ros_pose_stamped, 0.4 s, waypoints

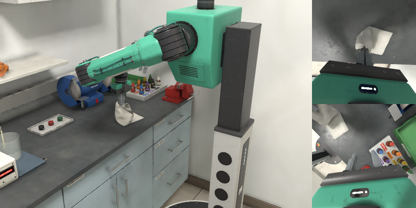R 590 -317 222, 12 23 -97, 87 -49 -1, 45. L 539 -35 115, 0 2 -100, -16 -99 -2, 3. Base. Camera -520 1298 832, 49 -78 -39, -85 -53 1
right_pose: {position: {x: 0.5896, y: -0.3167, z: 0.2220}, orientation: {x: -0.857, y: -0.499, z: -0.111, w: 0.069}}
right_gripper: {position: 0.0451}
left_pose: {position: {x: 0.5385, y: -0.0348, z: 0.1150}, orientation: {x: -0.997, y: 0.080, z: 0.001, w: 0.009}}
left_gripper: {position: 0.0027}
base: {forward: 0.0000, left: 0.0000, turn_left: 0.000}

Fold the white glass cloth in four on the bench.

right_pose: {position: {x: 0.5895, y: -0.3167, z: 0.2216}, orientation: {x: -0.857, y: -0.499, z: -0.111, w: 0.069}}
left_pose: {position: {x: 0.5425, y: -0.0063, z: 0.1155}, orientation: {x: -0.996, y: 0.081, z: 0.005, w: -0.026}}
left_gripper: {position: 0.0050}
